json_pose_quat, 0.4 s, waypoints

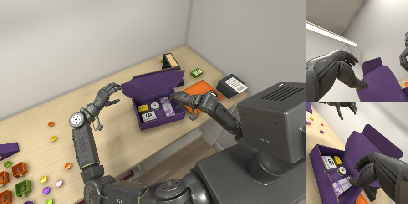R 495 -10 146, 37 16 -92, 80 45 40, 27, tips 13 19 104, 17 58 106, 4 59 105, -11 59 102, -23 61 92. L 574 244 255, 33 -87 -36, -14 33 -93, 59, tips 13 -3 105, 17 -75 106, 3 -75 106, -10 -75 102, -23 -78 91. Base. Camera 25 287 865, 57 -22 -79, -38 -92 -2
{"right": {"position": [0.495, -0.010, 0.146], "rotation": [0.119, 0.499, 0.842, 0.167], "gripper": 0.027, "thumb": [0.013, 0.019, 0.104], "index": [0.017, 0.058, 0.106], "middle": [0.004, 0.059, 0.105], "ring": [-0.011, 0.059, 0.102], "little": [-0.023, 0.061, 0.092]}, "left": {"position": [0.574, 0.244, 0.255], "rotation": [0.101, -0.154, 0.809, -0.558], "gripper": 0.059, "thumb": [0.013, -0.003, 0.105], "index": [0.017, -0.075, 0.106], "middle": [0.003, -0.075, 0.106], "ring": [-0.010, -0.075, 0.102], "little": [-0.023, -0.078, 0.091]}, "base": [0.000, 0.000, 0.000]}

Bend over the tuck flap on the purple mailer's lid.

{"right": {"position": [0.480, 0.016, 0.135], "rotation": [-0.005, 0.617, 0.775, 0.136], "little": [-0.023, 0.062, 0.092]}, "left": {"position": [0.574, 0.242, 0.259], "rotation": [0.067, -0.177, 0.801, -0.568], "ring": [-0.010, -0.076, 0.102]}}
